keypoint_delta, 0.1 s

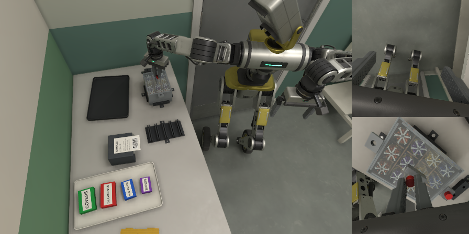R -85 786 828, -1 100 0, -90 -1 44, 15. L 425 634 466, 0 100 0, -100 0 7, 110. Base. Camera 934, 1 81 58, 100 -1 0

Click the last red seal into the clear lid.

R511503447488500505514500492 L500500500 B500500500
